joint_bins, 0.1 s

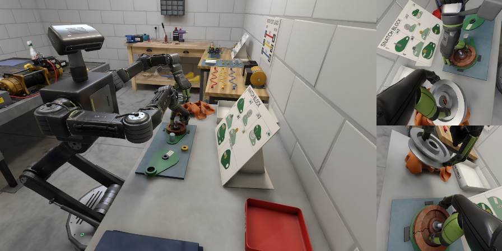R joints 90 4 -87 93 71 -71 41, 424 141 40, -8 -11 -99, 63 76 -13, 62, tips 14 7 124, 24 84 125, 6 84 125, -10 40 60, -21 40 54. L joints 122 76 -104 117 101 -73 0, 409 301 130, -7 13 -99, -76 64 14, 62, tips 15 -6 125, 24 -83 125, 6 -82 125, -10 -43 56, -22 -42 51. Torso joints 271. Base. Camera 608 -769 575, -12 86 -50, 99 15 2

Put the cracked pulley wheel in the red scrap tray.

131 128 131 128 131 125 127 124 128 128 128 128 127 127 128 128 128 128 129 127 128 128 127 128 128 128 128 128 128 128 125 127 129 128 127 128 128 128 128 128 128 128 128 128 128 128 128 128 128 128
